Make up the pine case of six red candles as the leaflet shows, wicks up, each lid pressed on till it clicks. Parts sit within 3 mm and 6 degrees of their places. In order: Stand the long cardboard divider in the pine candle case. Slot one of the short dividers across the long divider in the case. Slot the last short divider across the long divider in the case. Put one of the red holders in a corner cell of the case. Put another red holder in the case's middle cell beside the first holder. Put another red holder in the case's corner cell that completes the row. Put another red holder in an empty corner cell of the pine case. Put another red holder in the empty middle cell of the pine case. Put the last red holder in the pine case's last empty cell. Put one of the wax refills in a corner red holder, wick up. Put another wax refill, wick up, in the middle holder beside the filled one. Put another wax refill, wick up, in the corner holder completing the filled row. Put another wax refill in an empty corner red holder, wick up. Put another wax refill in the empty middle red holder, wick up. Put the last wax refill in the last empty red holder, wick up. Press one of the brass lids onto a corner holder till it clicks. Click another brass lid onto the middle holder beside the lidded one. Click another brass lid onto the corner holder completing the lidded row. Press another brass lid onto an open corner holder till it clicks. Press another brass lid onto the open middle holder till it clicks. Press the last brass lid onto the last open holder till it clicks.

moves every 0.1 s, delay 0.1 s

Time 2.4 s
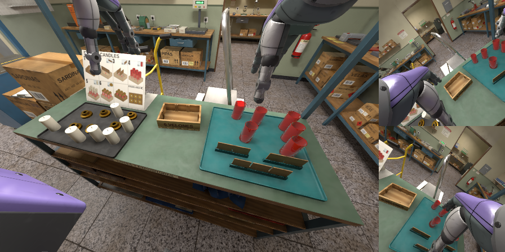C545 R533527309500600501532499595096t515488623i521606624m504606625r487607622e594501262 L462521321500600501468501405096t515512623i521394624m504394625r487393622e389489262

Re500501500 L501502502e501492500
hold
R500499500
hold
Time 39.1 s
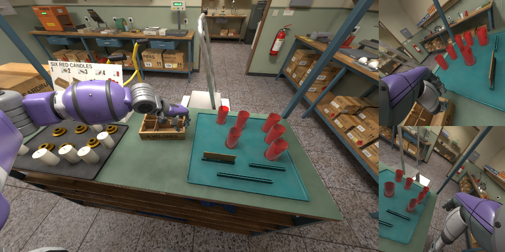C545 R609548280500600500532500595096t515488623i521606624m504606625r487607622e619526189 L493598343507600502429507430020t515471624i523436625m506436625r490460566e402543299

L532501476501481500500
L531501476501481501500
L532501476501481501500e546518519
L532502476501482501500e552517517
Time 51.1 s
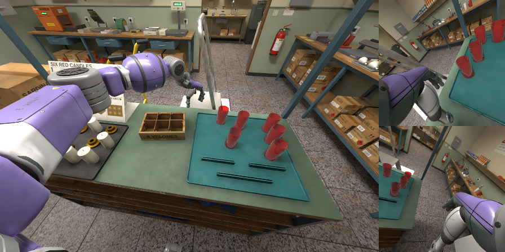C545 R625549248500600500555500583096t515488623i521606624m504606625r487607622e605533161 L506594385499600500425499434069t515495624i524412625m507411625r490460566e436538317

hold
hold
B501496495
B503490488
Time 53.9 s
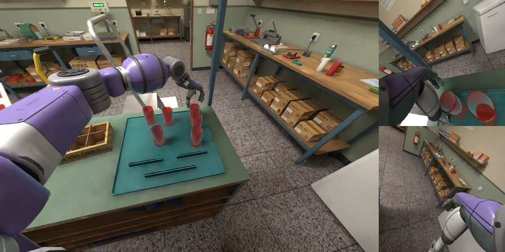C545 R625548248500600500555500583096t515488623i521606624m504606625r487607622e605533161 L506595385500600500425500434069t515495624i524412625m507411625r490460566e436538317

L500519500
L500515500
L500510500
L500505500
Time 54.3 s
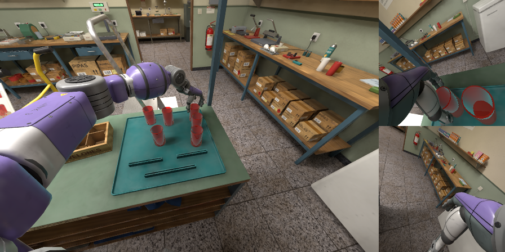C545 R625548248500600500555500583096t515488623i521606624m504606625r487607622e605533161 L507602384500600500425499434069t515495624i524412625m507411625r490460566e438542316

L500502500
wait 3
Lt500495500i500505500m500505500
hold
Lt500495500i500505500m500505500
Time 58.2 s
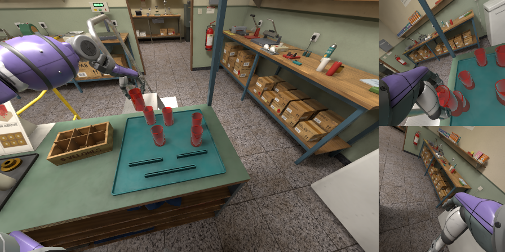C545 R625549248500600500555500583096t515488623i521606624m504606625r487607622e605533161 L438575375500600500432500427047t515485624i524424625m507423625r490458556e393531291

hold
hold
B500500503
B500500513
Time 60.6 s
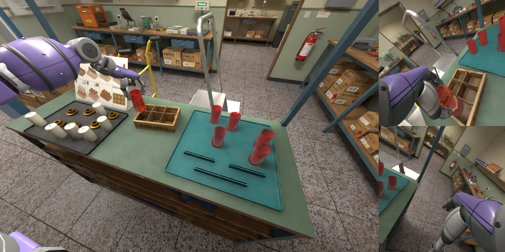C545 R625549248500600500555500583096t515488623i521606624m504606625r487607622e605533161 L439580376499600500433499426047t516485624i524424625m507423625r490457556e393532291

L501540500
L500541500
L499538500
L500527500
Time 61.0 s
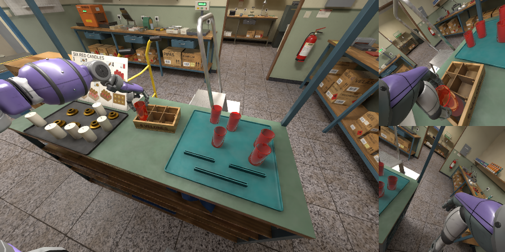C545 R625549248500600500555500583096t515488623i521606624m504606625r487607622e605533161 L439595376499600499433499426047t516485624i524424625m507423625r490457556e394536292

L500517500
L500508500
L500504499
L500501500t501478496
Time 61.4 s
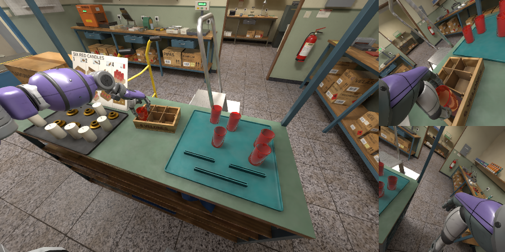C545 R625549248500600500555500583096t515488623i521606624m504606625r487607622e605533161 L439602376500600499433499426047t516485624i524424625m507423625r490457556e395539292

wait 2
Lt500483497i498509499m500508498
Lt500494500i499503500m500503500
Lt500501500i500499500m500499500
Lt500501500m500499500
Lt500501500i500498500m500498500
Lt500502500i500498500m500498500
Lt500505500i500494500m500494500r500501501
Lt500508500i500491500m500491500r500502505
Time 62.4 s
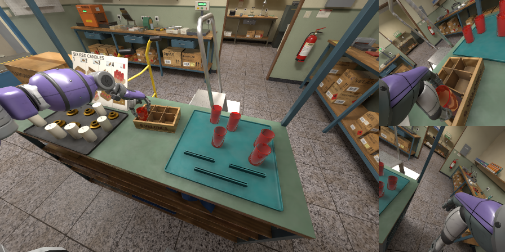C545 R625549248500600500555500583096t515488623i521606624m504606625r487607622e605533161 L439602376499600499433499426052t516488625i524421625m507421625r490457556e395539292

Lt500506500r500503507
Lr500502507
Lr500501505
Lr500500503
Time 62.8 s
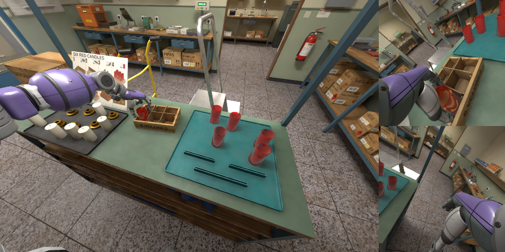C545 R625549248500600500555500583096t515488623i521606624m504606625r487607622e605533161 L439602376500600499433499426067t515495625i524412625m507412625r490460563e395539292

L500498500
L500490500r500500501
L501479500
L509470500
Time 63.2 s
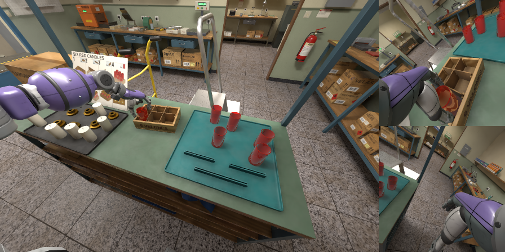C545 R625549248500600500555500583096t515488623i521606624m504606625r487607622e605533161 L439600376500600499433499426068t515495625i524412625m507412625r490460566e395538292

L519468501500499500500e503489505
L534479502e509492511
L546493503500498500500
L553501503500497500500
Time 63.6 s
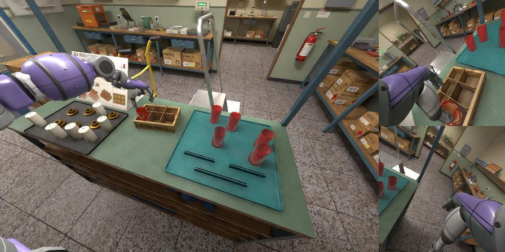C545 R625549248500600500555500583096t515488623i521606624m504606625r487607622e605533161 L447589376500600500433499425068t515495625i524412625m507412625r490460566e396534294

L553501503
L551502503500498500500
L552502503500498500500
L551502503500498500500e531500520
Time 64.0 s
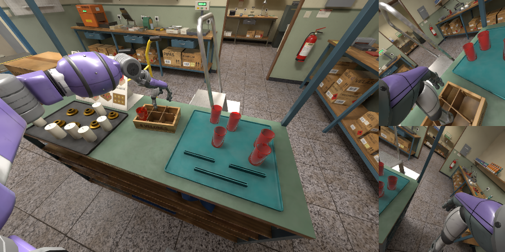C545 R625548248500600500555500583096t515488623i521606624m504606625r487607622e605533161 L470589378500600499436499423068t515495625i524412625m507412625r490460566e406536303

L551502503501498500500e533499519
L553501503501497500500e536500519
L552503503
L552501503501498500500
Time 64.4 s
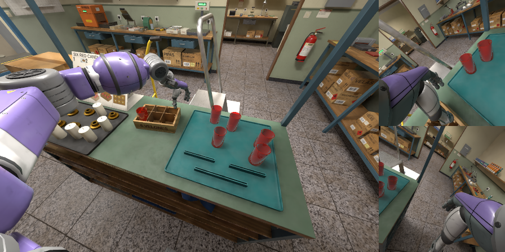C545 R625549248500600500555500583096t515488623i521606624m504606625r487607622e605533161 L495590379499600499439499421068t515495625i524412625m507412625r490460566e425537313

L552500503501497500500
L552502503
L551502503500498499500
L549502503501498499500e547499504
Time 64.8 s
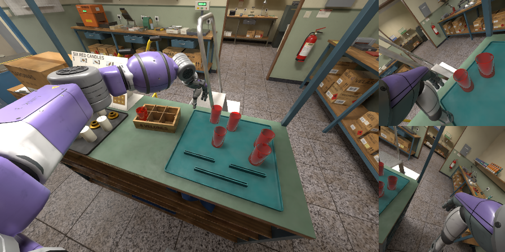C545 R625548248500600500555500583096t515488623i521606624m504606625r487607622e605533161 L515590380499600499442499419068t515495625i524412625m507412625r490460566e439538317

L544503502501498500500e545498501
L531505502e533501499
L519509501501499500500
L508505501
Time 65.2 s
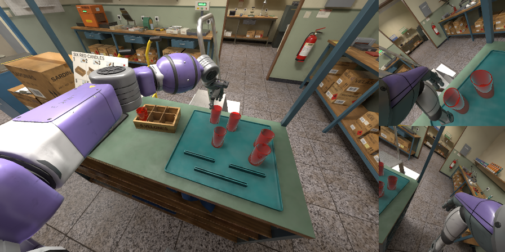C545 R625549248500600500555500583096t515488623i521606624m504606625r487607622e605533161 L533592381499600499444499417068t515495625i524412625m507412625r490460566e458538318

L503502500
L501501500
hold
hold
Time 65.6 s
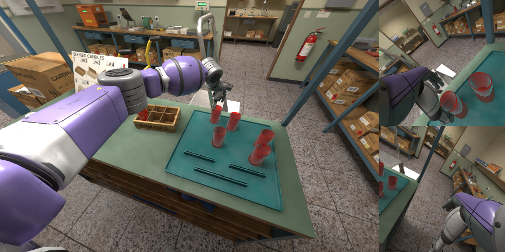C545 R625549248500600500555500583096t515488623i521606624m504606625r487607622e605533161 L535594382499600501444500417068t515495625i524412625m507412625r490460566e460539318

L500506500499500500500
L501513500499500499500
L501519500
L500520500
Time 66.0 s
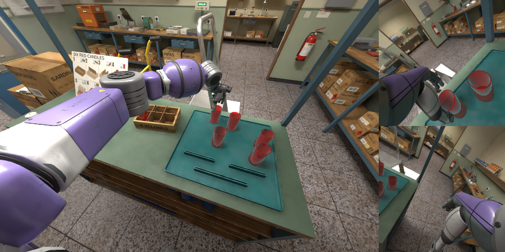C545 R625549248500600500555500583096t515488623i521606624m504606625r487607622e605533161 L536599381500600500444500417068t515495625i524412625m507412625r490460566e461542317

L500515500
L500509500
L500505500
hold
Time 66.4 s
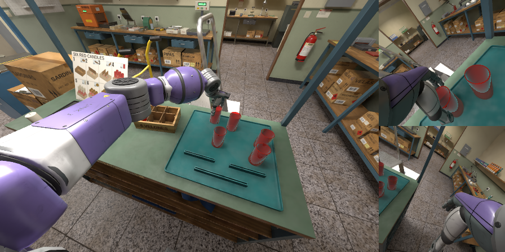C545 R625549248500600500555500583096t515488623i521606624m504606625r487607622e605533161 L536603381500600500444500417068t515495625i524412625m507412625r490460566e462544317

L500501500
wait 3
Lt500495500i500506500m500505500
hold
Lm500505500
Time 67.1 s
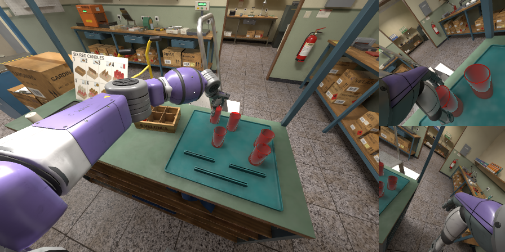C545 R625549248500600500555500583096t515488623i521606624m504606625r487607622e605533161 L536604381500600500444500417066t516494625i524413625m507413625r490460566e462544317

Lt499496500i500505500m500505500
Lt499496500i500505500m500505500
Lt500496500i500505500m500505500
Lt500496500i500505500m500505500
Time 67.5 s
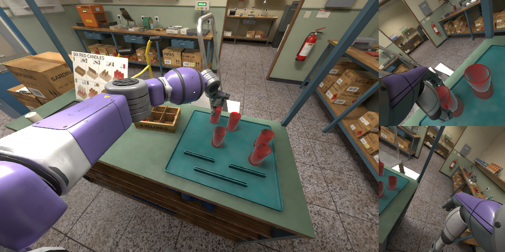C545 R625549248500600500555500583096t515488623i521606624m504606625r487607622e605533161 L536604381500600500444500417054t515489625i524421625m507420625r490460566e462544317

Lt500501500i500501500m500505500
Li499500500m500505500
Lt501492499i499503499m500503499r500500499
Lt501482498i499508499m500505498r500500497
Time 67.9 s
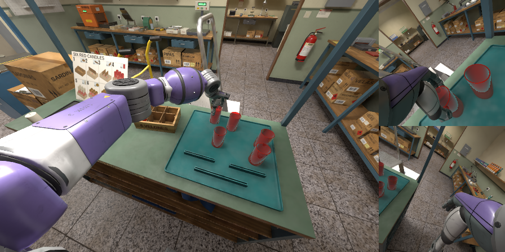C545 R625549248500600500555500583096t515488623i521606624m504606625r487607622e605533161 L536604381500600500444500417051t515489625i524423625m507424626r490460566e462544317

Lt502475496i499511498m499508497
Lt501477496r500500497
Lt501477496i499512498m500511497r500500497
L499494500
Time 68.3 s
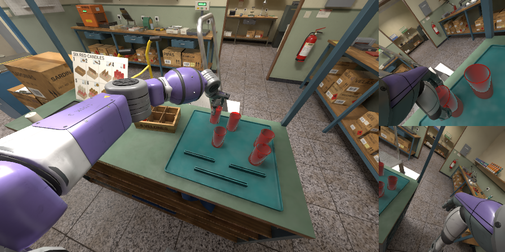C545 R625549248500600500555500583096t515488623i521606624m504606625r487607622e605533161 L536604381500600500444500417047t515486624i524424625m506424625r490460563e462544317

L498485500r500500497
L490477499
L476474497500501500500r500499497
L461476496500502500500e456485503
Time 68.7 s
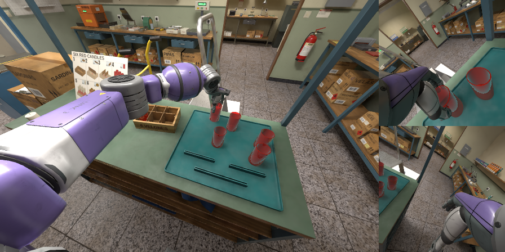C545 R625549248500600500555500583096t515488623i521606624m504606625r487607622e605533161 L534598381500600500444500417047t515486624i524424625m507424625r490460559e459542318

L452480495499503500500
L448485494499503500500r500499498
L448486494499503500500
L446486494499503501500
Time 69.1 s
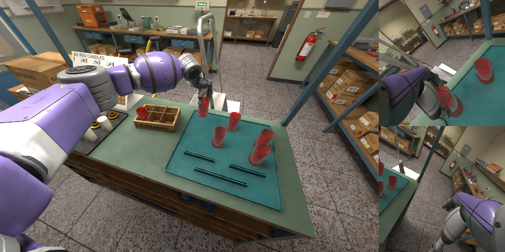C545 R625549248500600500555500583096t515488623i521606624m504606625r487607622e605534161 L515589379501600500441501419047t515486624i524424625m507424625r490459557e438537317

L447486494500504500500r500499499e454491485
L446487494500504500500
L447488494499503500500
L446487495499503500500
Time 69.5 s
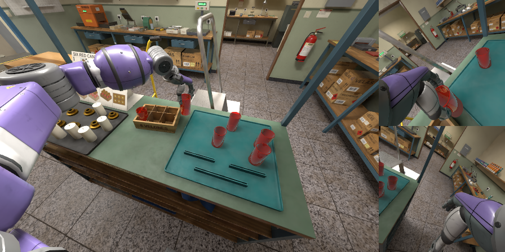C545 R625549248500600500555500583096t515488623i521606624m504606625r487607622e605533161 L492583377500600501437501422047t515486624i524424625m507424625r490457556e418534311

L447488495499503500500
L449489495499503501500
L451490495
L460494495500502500500
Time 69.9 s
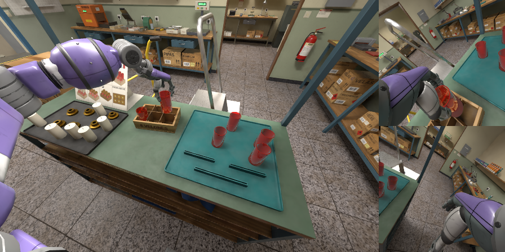C545 R625548248500600500555500583096t515488623i521606624m504606625r487607622e605533161 L469578374500600500434500425047t515486624i524424625m507424625r490457555e403532301

L472499497
L484503498499501500500
L493502500
L497501500
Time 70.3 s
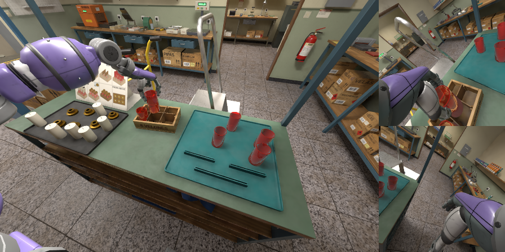C545 R625548248500600500555500583096t515488623i521606624m504606625r487607622e605533161 L456577373500600500432500426047t515486624i524424625m507424625r490457555e397532295

L499500500t503477496i498512498
hold
hold
hold
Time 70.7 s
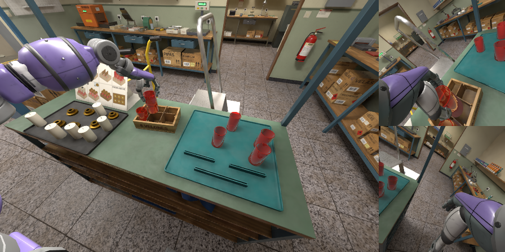C545 R625548248500600500555500583096t515488623i521606624m504606625r487607622e605533161 L455577373500600499432500426047t515486624i524424625m507424625r490457555e396532295

L500510501
L500521501499500499500e501502501
L500532501
L500538501
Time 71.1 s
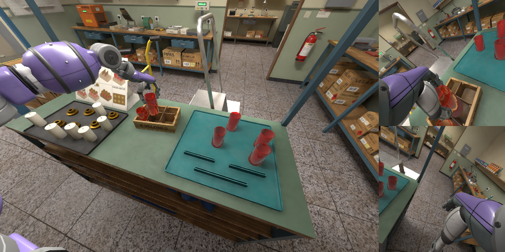C545 R625549248500600500555500583096t515488623i521606624m504606625r487607622e605533161 L455581373501600499432499426047t516486624i523424625m507424625r490457555e397533295

L499541500
L499536499
L500526499
L500517500t501477496
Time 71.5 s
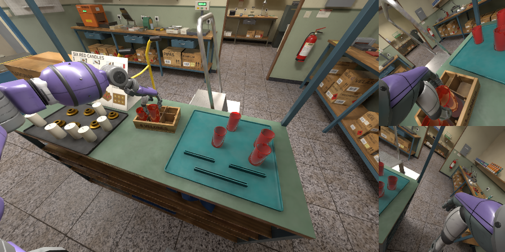C545 R625548248500600500555500583096t515488623i521606624m504606625r487607622e605533161 L455597373501600498432499426047t516486624i523424625m507424625r490457555e398537296

L500509500
hold
L500501500
L500501500
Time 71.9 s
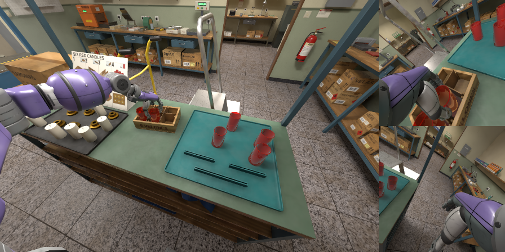C545 R625548248500600500555500583096t515488623i521606624m504606625r487607622e605533161 L455602373501600499432500426047t516486624i523424625m507424625r490457555e398539296

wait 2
Lt500488499i500506499m500505499
Lt501500500i500501500m500501500
Lt500501500i500499500m500499500
Lt500501500i500498500m500498500
Lt500501500i500497500m500498500
Lt500502500i500497500m500497500
Lt500508500i500492500m500491500r500501504
Lt500507500i500491500m500490500r500503506
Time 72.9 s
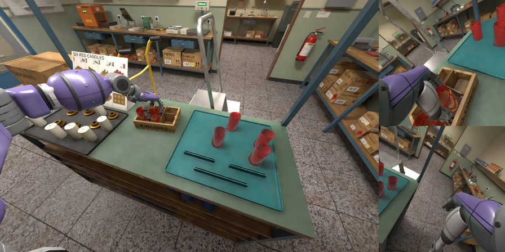C545 R625548248500600500555500583096t515488623i521606624m504606625r487607622e605533161 L455602373501600498432500426054t516489624i524420625m507421625r490457555e398539296

Lt500505500r500503507
Lr500501506
Lr500500505
Lt499499500
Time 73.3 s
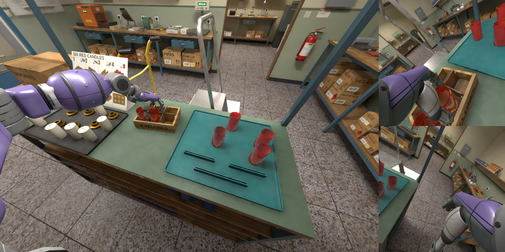C545 R625548248500600500555500583096t515488623i521606624m504606625r487607622e605533161 L455602373501600498432500426068t516495625i524412625m507412625r490460563e398539296

L500494500
L500485500
L504475498
L511467495
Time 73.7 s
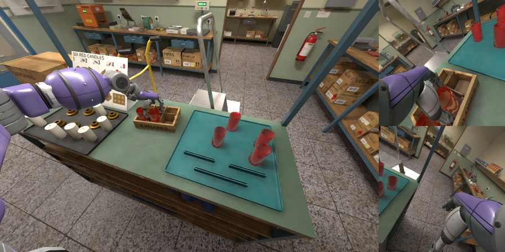C545 R625548248500600500555500583096t515488623i521606624m504606625r487607622e605533161 L455599373501600499432500426068t515495625i524412625m507412625r490460566e398538296

L524472491500499500500e502489503
L537487486500498500500
L546497482500497500500
L548501480500497500500
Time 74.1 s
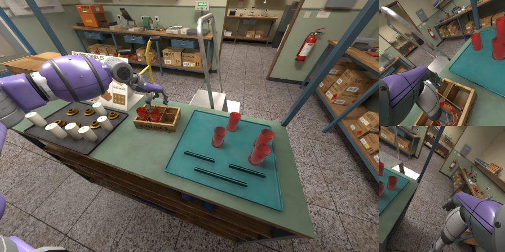C545 R625549248500600500555500583096t515488623i521606624m504606625r487607622e605534161 L465589369501600499433500425068t515495625i524412625m507412625r490460566e399535297

L548501480500498500500
L547502480500498500500
L549502480500497500500e524502518
L548502481500497500500e528501519
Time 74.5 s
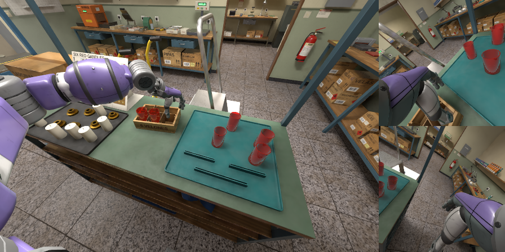C545 R625549248500600500555500583096t515488623i521606624m504606625r487607622e605533161 L486590361501600499436500423068t515495625i524412625m507412625r490460566e406537303

L548502480500497500500
L548501480
L547502481500498500500
L547502481500497501500
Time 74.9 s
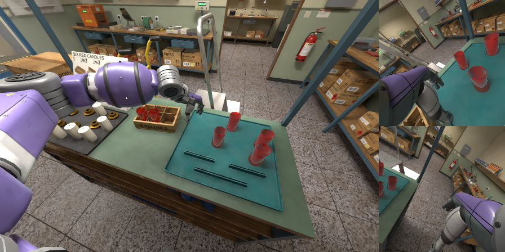C545 R625548248500600500555500583096t515488623i521606624m504606625r487607622e605533161 L509590351501600499440500420068t515495625i524412625m507412625r490460566e423539312

L546502481500497501500e541503513
L543502482501498500500e540502510
L533504487501498500500e531503506
L523508491
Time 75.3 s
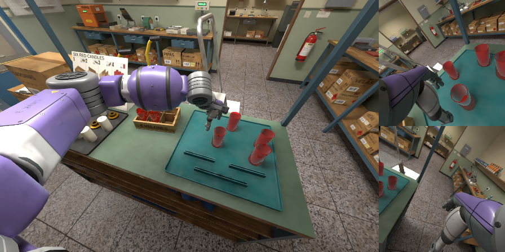C545 R625549248500600500555500583096t515488623i521606624m504606625r487607622e605533161 L526591344500600500443500418068t515495625i524412625m507412625r490460566e436540316

L512507495
L505504497
L501502499
L500501500
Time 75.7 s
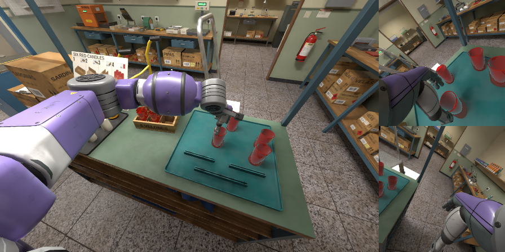C545 R625549248500600500555500583096t515488623i521606624m504606625r487607622e605533161 L533594341500600500444500417068t515495625i524412625m507412625r490460566e443542317

hold
hold
L500506500
L500513500
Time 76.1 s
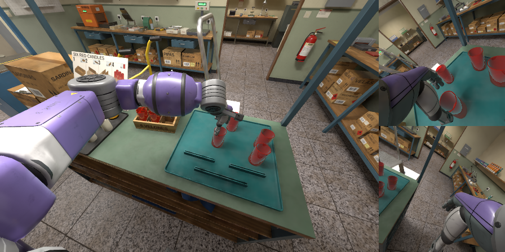C545 R625549248500600500555500583096t515488623i521606624m504606625r487607622e605533161 L533595341500600500444500417068t515495625i524412625m507412625r490460566e443543317

L500518500500499500500
L500519500
L500515500
L500510500
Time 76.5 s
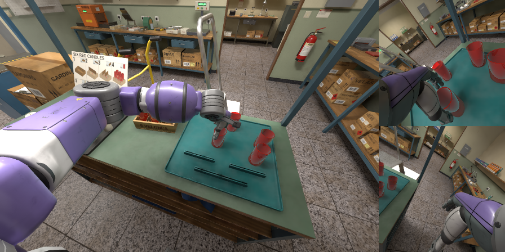C545 R625549248500600500555500583096t515488623i521606624m504606625r487607622e605533161 L533602341500600500445500417068t515495625i524412625m507412625r490460566e443546316

L500505500
hold
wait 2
L500501500
hold
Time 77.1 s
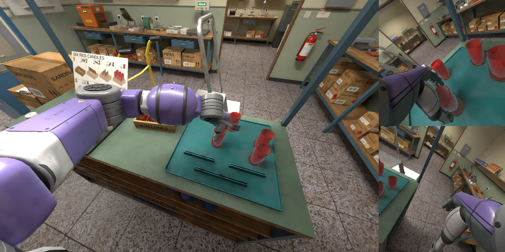C545 R625549248500600500555500583096t515488623i521606624m504606625r487607622e605533161 L533603341500600500445500417068t515495625i524412625m507412625r490460566e444548316

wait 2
Lt500496500i500506500m500505500
hold
Lt500496500i500506500m500505500
Lt500496500i500505500m500505500
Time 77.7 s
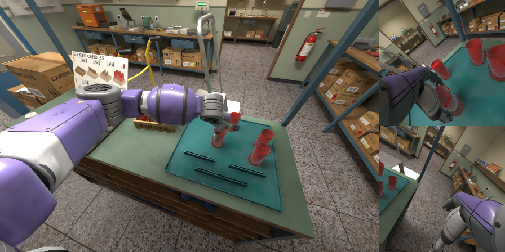C545 R625549248500600500555500583096t515488623i521606624m504606625r487607622e605533161 L533604341500600500445500417061t515492625i524416625m507415625r490460566e444548316

Lt500496500i500505500m500505500
Lt500496500i500505500m500505500
Lt500496500i500505500m500505500
Lt500496500i500505500m500505500
